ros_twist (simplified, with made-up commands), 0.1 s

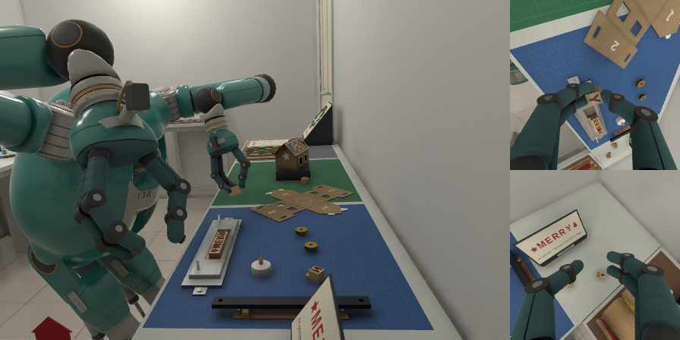R 497 -564 228, 49 -37 -79, -45 -88 13, 33, tips 0 -26 145, 12 25 147, -12 25 147. L 389 4 95, 32 -20 -93, 93 -12 35, 14, tips 0 17 145, 12 -11 145, -12 -17 147. Base. Camera 691 -855 379, -27 93 -26, 96 26 -6

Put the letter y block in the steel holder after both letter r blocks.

right_twist: {linear: {x: 0.000, y: 0.000, z: 0.000}, angular: {x: 0.00, y: 0.00, z: 0.00}}
right_gripper: {position: 0.034}
right_thumb: {thumb_x: 0.000, thumb_y: 0.000, thumb_z: 0.000}
right_index: {index_x: 0.000, index_y: 0.000, index_z: 0.000}
right_middle: {middle_x: 0.000, middle_y: 0.000, middle_z: 0.000}
left_twist: {linear: {x: 0.026, y: -0.283, z: -0.005}, angular: {x: 0.53, y: 0.57, z: 0.03}}
left_gripper: {position: 0.011}
left_thumb: {thumb_x: 0.000, thumb_y: 0.000, thumb_z: 0.000}
left_index: {index_x: 0.000, index_y: 0.000, index_z: 0.000}
left_middle: {middle_x: 0.000, middle_y: 0.000, middle_z: 0.000}
cmd_vel: {linear: {x: 0.000, y: 0.000}, angular: {z: 0.00}}
